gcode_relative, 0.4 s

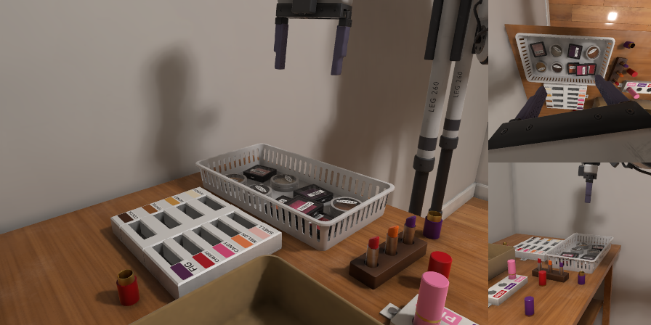R 714 -218 254, 8 -4 -100, -11 99 -5, 93. Camera 1246 111 316, -69 -63 -36, -66 75 -3

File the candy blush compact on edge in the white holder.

G91 G1 X26.7 Y23.2 Z-64.6 A-12.5 B12.0 C28.9 S62.4
